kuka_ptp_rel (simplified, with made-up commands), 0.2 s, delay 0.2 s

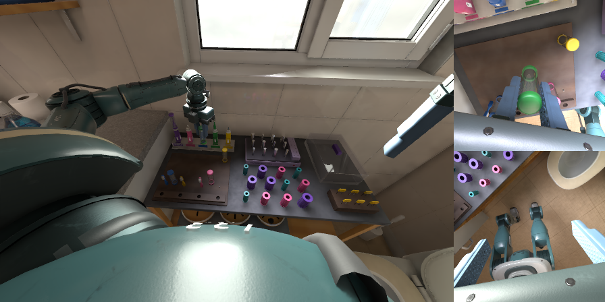R joints 133 39 -95 113 -51 98 -105, 328 -129 468, 0 0 -100, 0 -100 0, 110. L joints 68 67 -71 95 82 -90 29, 456 389 196, 0 -1 -100, 4 -100 1, 25. Torso joints 445. Base. Head 32 47. Camera 97 42 605, 58 36 -73, 53 -85 0

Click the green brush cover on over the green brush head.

R: PTP_REL {A1 0.05, A2 0.00, A3 0.03, A4 0.00, A5 0.05, A6 0.03, A7 0.03}
L: PTP_REL {A1 5.34, A2 -6.17, A3 -0.60, A4 -12.11, A5 -1.01, A6 -2.69, A7 1.40}
L: GRIP(21.4)
